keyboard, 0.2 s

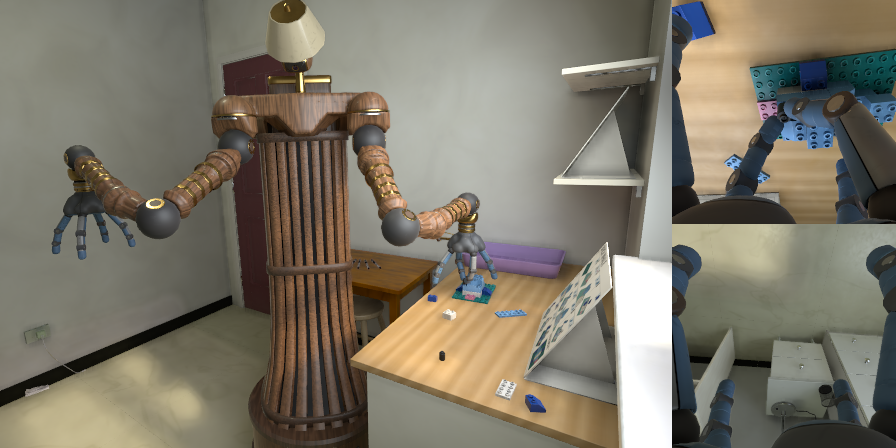R -802 280 1189, 0 100 0, 26 0 -97, 195, tips 0 -110 179, 109 0 179, 0 109 179, -109 0 179. L 468 492 1342, 0 100 0, -12 0 99, 9, tips 0 14 178, 116 0 176, 0 -14 178, -116 0 177. Base. Camera 566, -1 20 98, 100 4 0

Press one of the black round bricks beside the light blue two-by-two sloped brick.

L> f1 x9
